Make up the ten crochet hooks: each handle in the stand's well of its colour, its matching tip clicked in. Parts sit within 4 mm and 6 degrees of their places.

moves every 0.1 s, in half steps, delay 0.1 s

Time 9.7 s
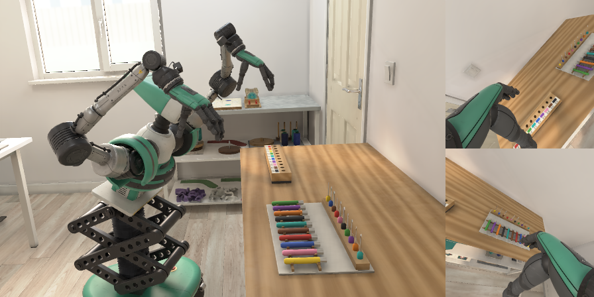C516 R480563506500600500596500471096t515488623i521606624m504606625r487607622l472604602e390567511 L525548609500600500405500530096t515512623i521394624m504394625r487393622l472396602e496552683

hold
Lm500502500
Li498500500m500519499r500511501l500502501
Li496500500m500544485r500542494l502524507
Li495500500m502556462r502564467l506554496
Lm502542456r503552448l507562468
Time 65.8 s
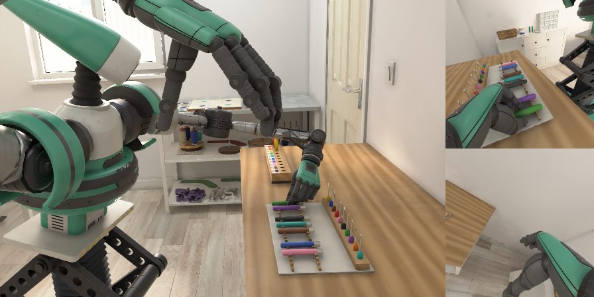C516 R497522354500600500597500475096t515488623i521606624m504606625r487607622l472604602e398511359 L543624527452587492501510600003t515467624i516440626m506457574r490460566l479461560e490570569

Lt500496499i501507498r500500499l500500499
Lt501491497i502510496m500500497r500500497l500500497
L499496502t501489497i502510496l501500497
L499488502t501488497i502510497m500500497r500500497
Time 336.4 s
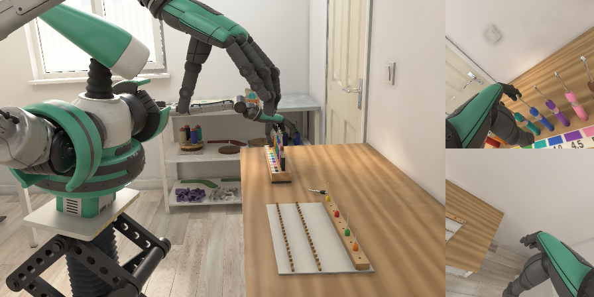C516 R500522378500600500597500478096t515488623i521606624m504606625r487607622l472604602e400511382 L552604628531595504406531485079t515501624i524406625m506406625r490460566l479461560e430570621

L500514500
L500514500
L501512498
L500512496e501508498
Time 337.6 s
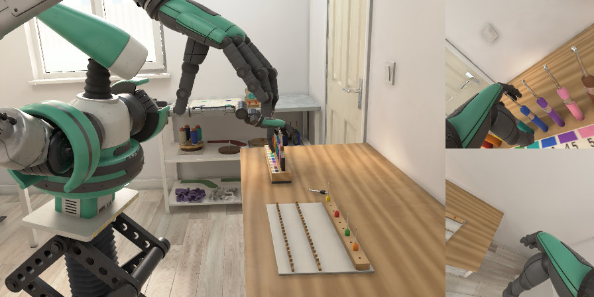C516 R499522377501600500597499478096t515488623i521606624m504606625r487607622l472604602e400511382 L553609627532595505406532486079t515501624i524406625m506406625r490460566l479461560e431569621

L495538517
L496540516
L496540516
L498532510499500502500
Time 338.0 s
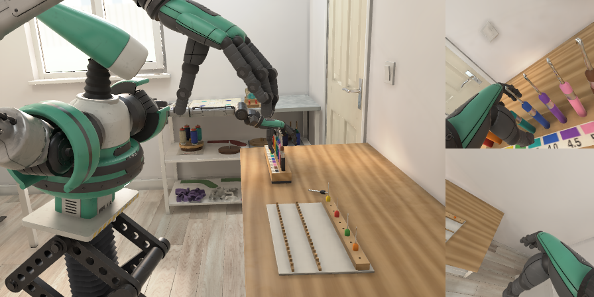C516 R499522377501600500597499478096t515488623i521606624m504606625r487607622l472604602e400511382 L553610628531595505406532486079t515501624i524406625m506406625r490460566l479461560e431569621

hold
L497532507
hold
L497530507t500496500i500503500m500503500
L498522506t500491500i500508500m500508500
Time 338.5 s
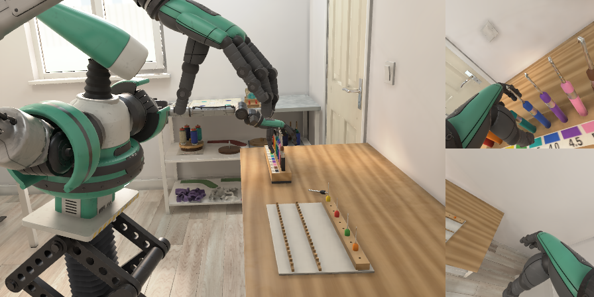C516 R499522377501600500597499478096t515488623i521606624m504606625r487607622l472604602e400511382 L553610629531595505406531486079t515500624i524406625m506406625r490460566l479461560e431569621

L499510504t500487500i500512500m500512500
L500500500t500488500i500512500m500512500
L500490496t500489500i500512500m500512500e494508498
L493474495t500502500i500512500m500512500e488508497
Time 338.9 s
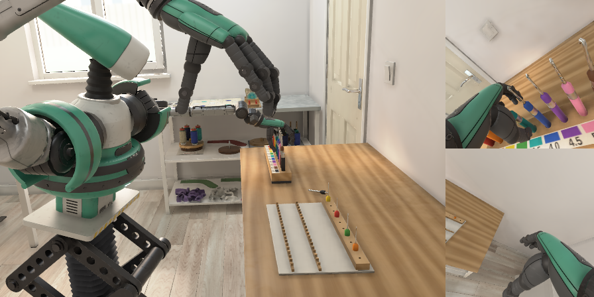C516 R500522378500600500597500478096t515488623i521606624m504606625r487607622l472604602e400511382 L553610629530595505406530486055t515490624i524419625m506419625r490460566l479461560e431569621

L484460496i500512500m500512500e484506498
L478450496t500505500i500511500m500512500e482508497
L480442496t501492500i500500499m500500499l500500499
L488430497t500497500i500502500m500501500l500499500
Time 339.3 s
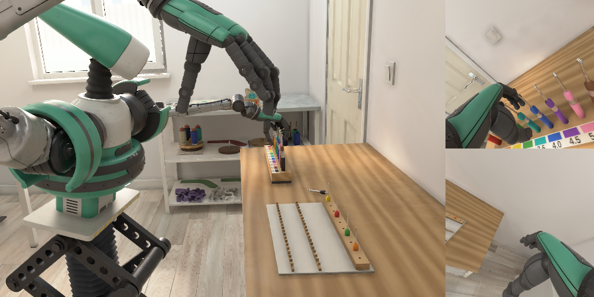C516 R500521378500600500597499478096t515488623i521606624m504606625r487607622l472604602e400511382 L549601628531595505406531486043t515492624i524434626m506434625r490460566l479461560e428571621

L496424499t500492500i500503500m500503500
L502424494t500491500i500504500m500504500e514490503
L503430486t500486500i500503500m500504500e523492503
L507444462499504502500t500487500m500501500l500501500
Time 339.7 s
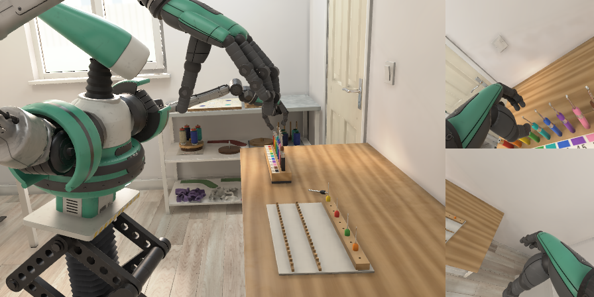C516 R500521378500600500597499478096t515488623i521606624m504606625r487607622l472604602e400511382 L549585627531595505406531486031t515481625i524436625m506435625r490460566l479460560e429569621

L509460435501508503500t500495499i500503499m500504499l500500499
L512476410503512503500t500499500i500501500m501500500l500501500
L515488396501514503500t500498500m500501500
L518496391500516504500t501491498i499503499m500502499r500500499l501500499e536480501
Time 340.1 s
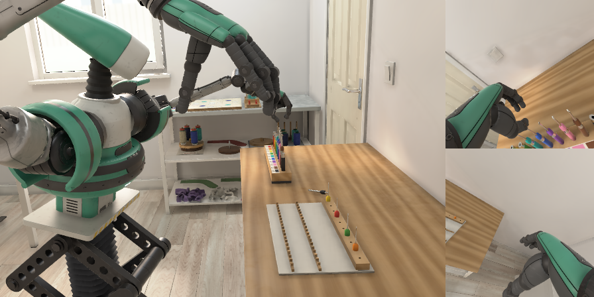C516 R500521378500600500597499478096t515488623i521606624m504606625r487607622l472604602e400511382 L550578615530595504405530491020t515473624i524438625m506438625r490460566l478461559e433566622

L518500391501518507500t500498500i500499500m500499500r500500501l501500500e540478501
L518500389502520505500t500499500r500500501e546474499
L517502388502520505500r500500501
L516500390502522505500
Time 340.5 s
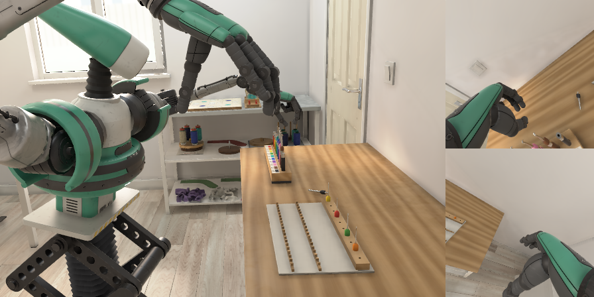C516 R500521378500600500597499478096t515488623i521606624m504606625r487607622l472604602e400511382 L554578588526597501404526505017t515469624i524437625m507437625r490460566l479461560e442560622

L516504390501522507500t500501500
L516508390500522506500
L516512390500522506500
L518514391502524505500
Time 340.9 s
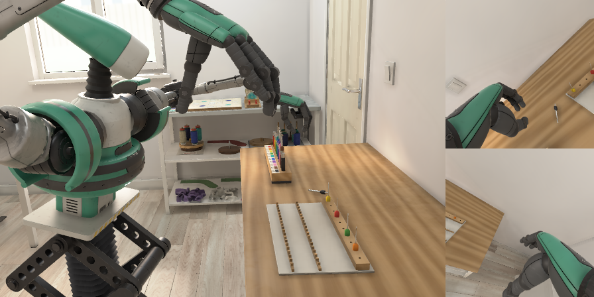C516 R500522378500600500597499478096t515488623i521606624m504606625r487607622l472604602e400511382 L557578568522598499404522519019t515470624i524436625m507436625r490460566l479461560e454552620

L518518391502524505500
L517520393501524507500
L515520392501524507500e566458453
L515518392502522505500e568464448
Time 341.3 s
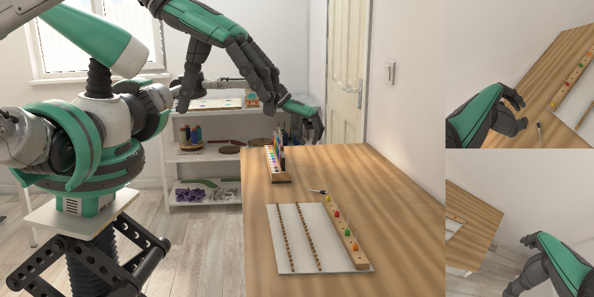C516 R500522378500600500597499478096t515488623i521606624m504606625r487607622l472604602e400511382 L561583542516599498409516538019t515470624i524436625m507436625r490460566l479461560e469543613

L517518393502522505500e566472442
L518520391500522504500e565476435
L517520393500522504500e563480428
L515520392502520505500e562486421
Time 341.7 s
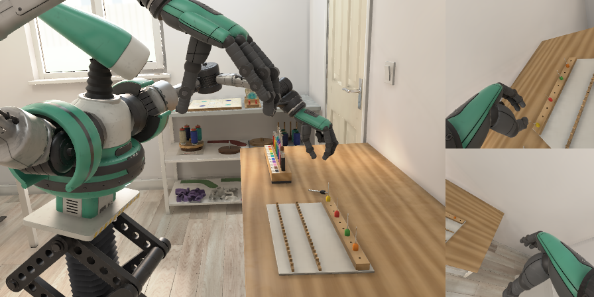C516 R500522378500600500597500478096t515488623i521606624m504606625r487607622l472604602e400511382 L565587519511599497416511552019t515470624i524436625m507436625r490460566l479461560e483536600

L515520392502520505500e556492419
L515520392500518504500e552502413
L517524393500518504500e546508413
L515526396501516503500e539514412
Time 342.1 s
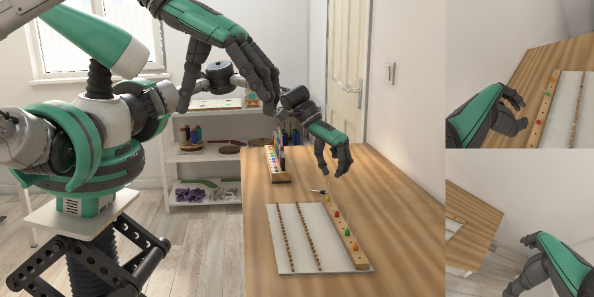C516 R500521378500600500597499478096t515488623i521606624m504606625r487607622l472604602e400511382 L568592495506600497423506564019t515470624i524436625m507436625r490460566l479461560e496535583

L515534403501514503500e533520412
L513536423499510502500e524524428
L510540448500508500500e516526448
L506534474500504500500e509522471
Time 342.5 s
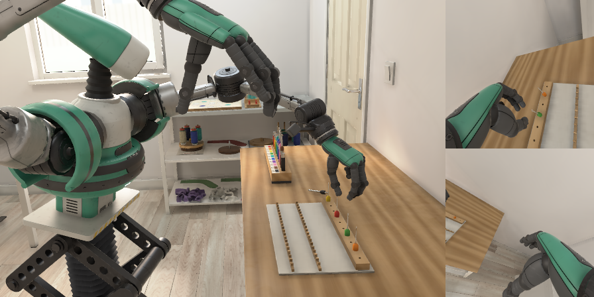C516 R500522378500600500597500478096t515488623i521606624m504606625r487607622l472604602e400511382 L570598478503600498429504571019t515470624i524436625m507436625r490460566l479461560e503538564

L502524490e502510490
L501516498
L499510502
L501504503
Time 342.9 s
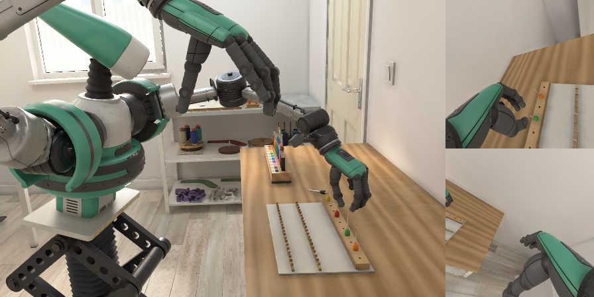C516 R500521378500600500597499478096t515488623i521606624m504606625r487607622l472604602e400511382 L571604474503600498431504572019t515470624i524436625m507436625r490460566l479461560e504542560

hold
hold
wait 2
L498520499
L497542497
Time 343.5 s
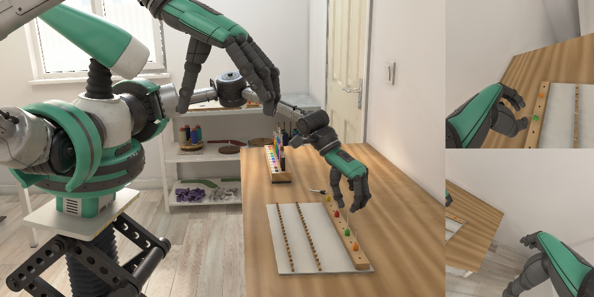C516 R500522378500600500597500478096t515488623i521606624m504606625r487607622l472604602e400511382 L571604474503600498431504572019t515470624i524436625m507436625r490460566l479461560e504542560

L499560497498502499500
L500560500
L499552502
L498536499e501510492
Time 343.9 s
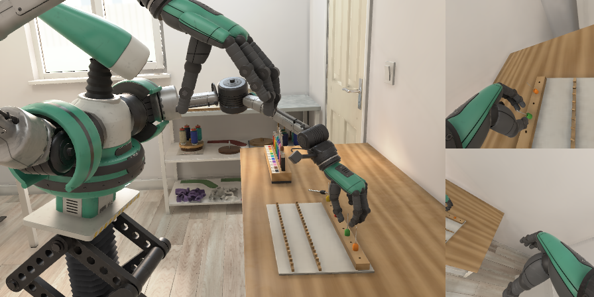C516 R500522378500600500597500478096t515488623i521606624m504606625r487607622l472604602e400511382 L571614474504600497431504573019t515470624i524436625m507436625r490460566l479461560e505547559

L498522499
L500510500
hold
L500500500
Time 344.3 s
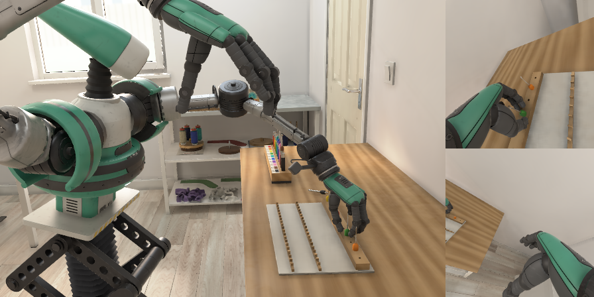C516 R500522378500600500597499478096t515488623i521606624m504606625r487607622l472604602e400511382 L571621474504600497431505573019t515470624i524436625m507436625r490460566l479461560e505549558

hold
hold
Lt500496500i500504500m500504500
hold
Lt500496500i500505500m500504500
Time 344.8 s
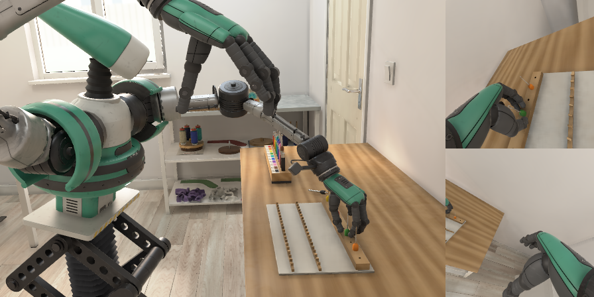C516 R500522378500600500597500478096t515488623i521606624m504606625r487607622l472604602e400511382 L571621474504600497431505573016t515469624i524438625m507438625r490460566l479461560e505549558

Lt500496500i500505500m500505500
Li500505500
Lt500497500i500505500m500505500
Lt500501500i500505500m500499500
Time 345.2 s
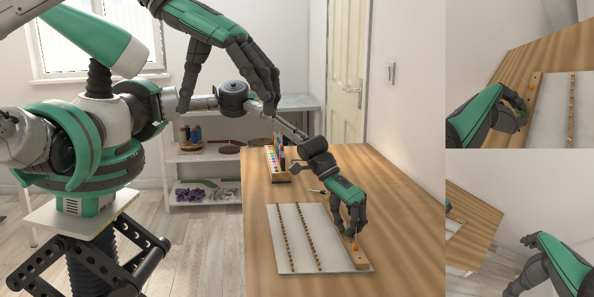C516 R500522378500600500597500478096t515488623i521606624m504606625r487607622l472604602e400511382 L571621474504600497431505573008t515466624i524443625m507442625r490460566l479461560e505549558

Lt500496499i499502499m499502499r500500499
Lt501489496i499504498m499505497r500500497l500499498
Lt501483494i498505497m499508496l500500497
L499496502t501487496i499505498m500506498r500500497l501500497
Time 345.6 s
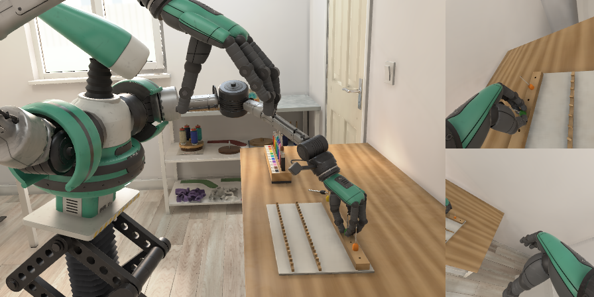C516 R500522378500600500597500478096t515488623i521606624m504606625r487607622l472604602e400511382 L571621474504600497431505572006t515465624i524445625m506443625r490460565l479461559e505549558

L500488500t501489497m500506498r500500497l501500497
L500476500r500500497
L500460500r500500497l500500498
L500440500t500488496i498506498m500507497r500500497l500500498
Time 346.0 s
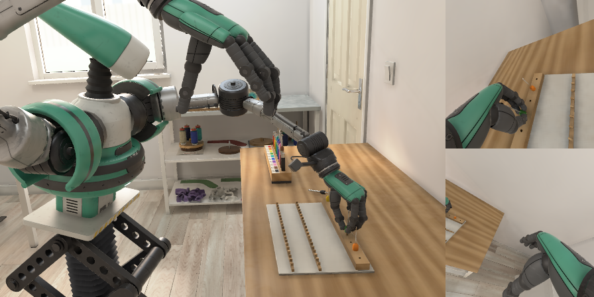C516 R500522378500600500597500478096t515488623i521606624m504606625r487607622l472604602e400511382 L571618474504600497431505572004t516464624i524445625m506443625r490460561l479461555e505548559

L500420500l500500498
L498412510500498500500r500499497l500499498e494458515
L496416526500496500500l500499498e489454528
L492428548500492500500t500487495i499507497m499507496
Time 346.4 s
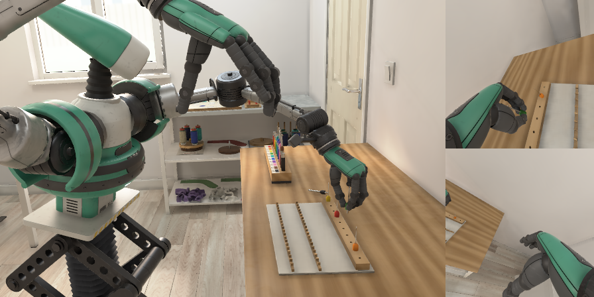C516 R500522378500600500597500478096t515488623i521606624m504606625r487607622l472604602e400511382 L571601475504600497431505572004t516464624i523445625m507443625r490460558l479460553e504542561

L490438574500488500500t501486495m499508496r500499499l500499499
L486450594502486501500t501485495i498508497
L485460602502484501500t501484494i498507497r499499499l500499499
L486468606500482500500r499499499e457486582
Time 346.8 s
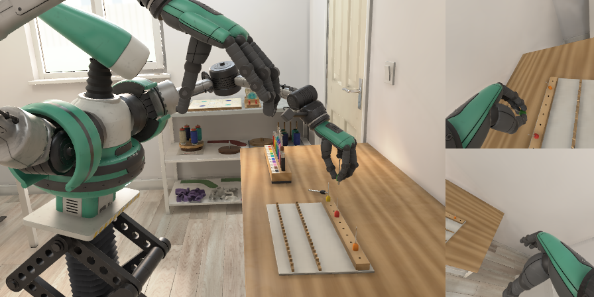C516 R500522378500600500597500478096t515488623i521606624m504606625r487607622l472604602e400511382 L568589492505600498424505565004t516463624i524445625m506444625r490459557l478459551e499535574

Re501504498 L485476608500480500500e453490580
L485478608500480500500e450500577
L484486610501478503500e450512572
L487480609499478502500e445510568
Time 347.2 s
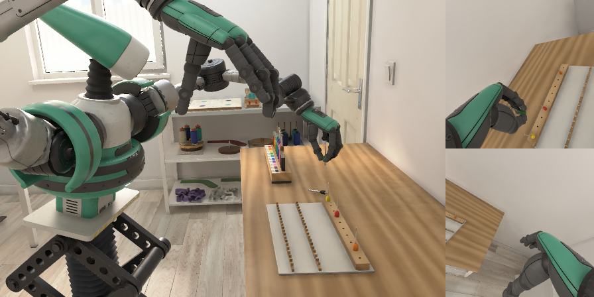C516 R500522378500600500597500478096t515488623i521606624m504606625r487607622l472604602e400512381 L565584514506600498416506554003t516463624i523445625m506444625r490458556l478458551e490533592

L484480610500478500500
L482482609502476501500
L485480608502474501500
L485480608500474500500
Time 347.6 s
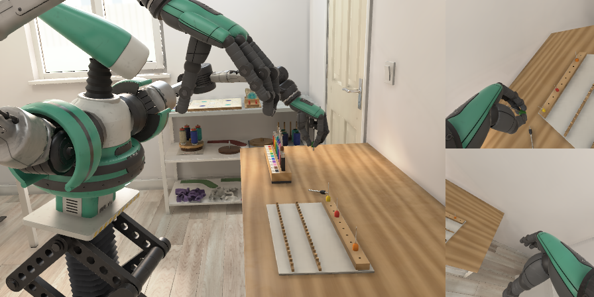C516 R500522378500600500597500478096t515488623i521606624m504606625r487607622l472604602e400511382 L562580537506600498408506538003t516463624i523445625m506444625r490458556l478458551e477537606

L486482611500476500500
L484484610502476501500
L484484610502474501500
L485486608500474500500t500485495m500509496r500499500
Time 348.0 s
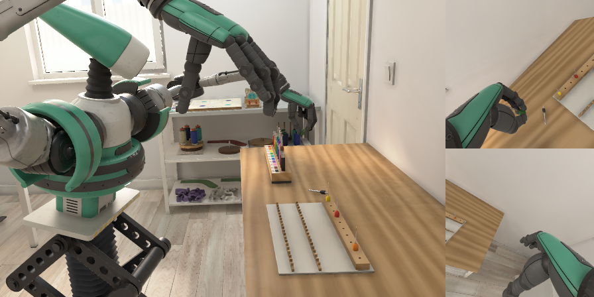C516 R500522378500600500597500478096t515488623i521606624m504606625r487607622l472604602e400511382 L559577557506600499403506523003t516463624i523445625m506444625r490458556l478458551e465544615

L485490608500474500500
L484494610500476500500
L484498610500476500500
L484500610502476501500e461530510
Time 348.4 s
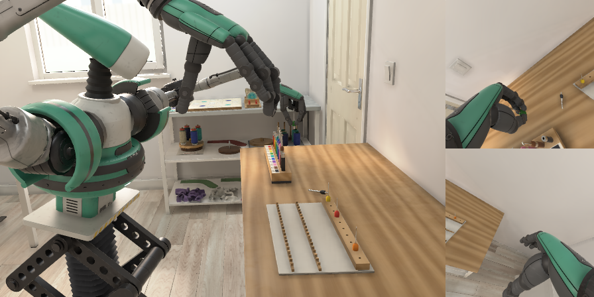C516 R500522378500600500597500478096t515488623i521606624m504606625r487607622l472604602e400511382 L555575581507600499400507505004t515463624i523445625m507444625r490457556l478458551e455551620

L484498610502476501500e466532504
L485498608500478500500
L485496608500480500500
L482504611500480500500
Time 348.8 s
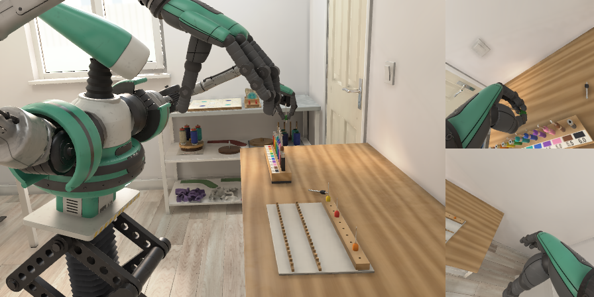C516 R500521378500600500597499478096t515488623i521606624m504606625r487607622l472604602e400511382 L552575607507600500401507486004t515463624i523445625m507444625r490457556l478458551e447557621

L484504610501482498500
L485510602501484498500
L489520588502486501500e487516499
L491538565502488501500
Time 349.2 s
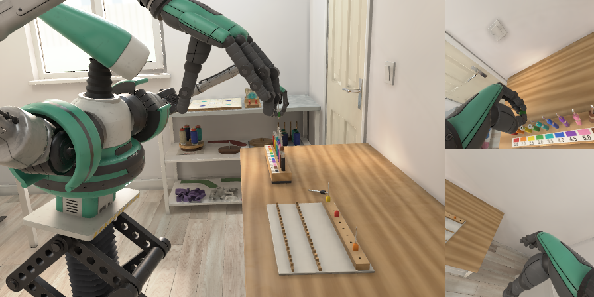C516 R500522378500600500597500478096t515488623i521606624m504606625r487607622l472604602e400511382 L549576627507600501404507475004t515463624i523445625m507444625r490457556l478458551e443560622

L495554539500492500500
L498562516500494500500
L499564504
L500554500
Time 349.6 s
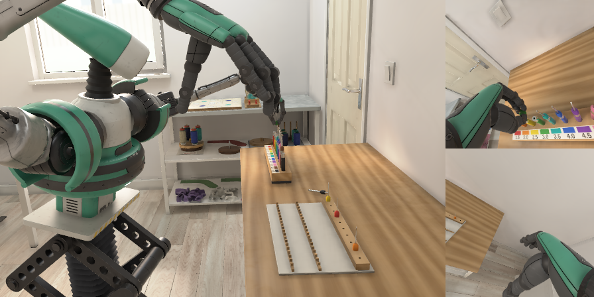C516 R500522378500600500597500478096t515488623i521606624m504606625r487607622l472604602e400511382 L547588637507600501406507468004t515463624i523445625m507444625r490457556l478458551e440563622

L498538499
L500522500
L501514498
L501506498
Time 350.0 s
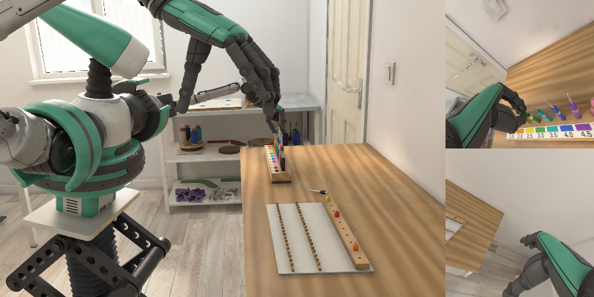C516 R500522378500600500597500478096t515488623i521606624m504606625r487607622l472604602e400511382 L547595637507600501406507468004t515463624i523445625m507444625r490457556l478458551e438564622

hold
hold
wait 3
L500500500504500506500
L501502498506500511500
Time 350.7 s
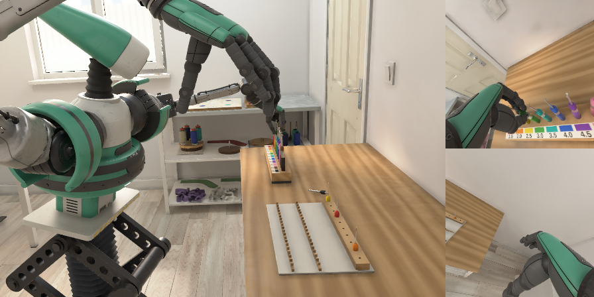C516 R500522378500600500597500478096t515488623i521606624m504606625r487607622l472604602e400511382 L547596636506600502406507468004t515463624i523445625m507444625r490457556l478458551e438564622

L502504501505500509500
L503508503e509502499
L501510503
L500510500
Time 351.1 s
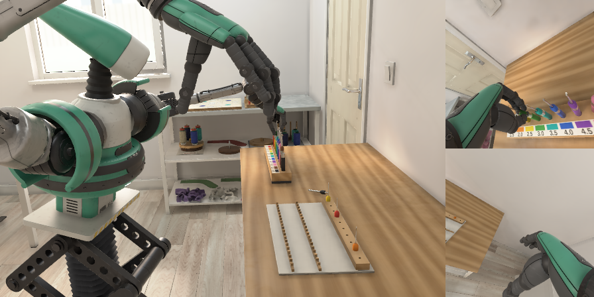C516 R500522378500600500597500478096t515488623i521606624m504606625r487607622l472604602e400511382 L548598637501600505405503468004t515463624i523445625m507444625r490457556l478458551e440562622

L498510499
L497510501
L497510501i499506498m499509495
hold
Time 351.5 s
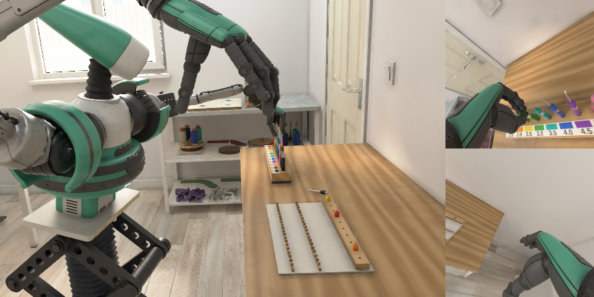C516 R499522378501600500597499478096t515488623i521606624m504606625r487607622l472604602e400511382 L547599637502600505405503468004t515463624i523446625m507444625r490457556l478458551e440563622

hold
hold
L497502501501500492500t500488496i499504499m499507497
L494502500503502482500t500496499i500502500m500503499
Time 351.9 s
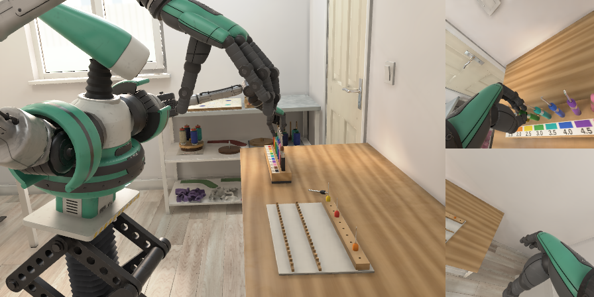C516 R500522378500600500597500478096t515488623i521606624m504606625r487607622l472604602e400511382 L547599636502600505405504468004t515463624i524445625m507443625r490457556l478458551e440563622

L494500500503504482500t500501500i500499500m500499500
L496500500501504487500t500502500
L497498501501510487500t500502500i500498500m500498500
L500496500501514486500t500502500i500498500m500498500
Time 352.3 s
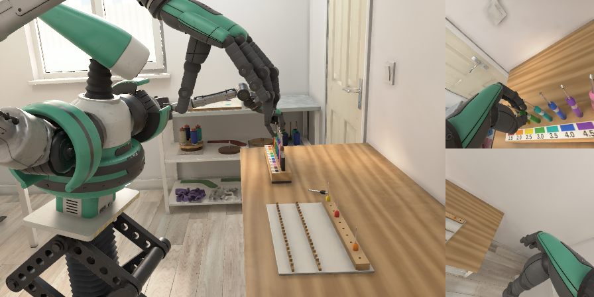C516 R500522378500600500597500478096t515488623i521606624m504606625r487607622l472604602e400511382 L547599637514599506406515471007t515465624i524444625m506442625r490457556l478458551e434567622

L498494499500516483500t500505500i500492500m500494500r500501501l500501501e477526493
L498492499501516481500t500511500i500487500m500489500r500502504
L497496501502514484500t500515500i500483500m500485500r500501503l501502505
L499498502503510488500t500518500i499482500m500483500r500501507l501501504
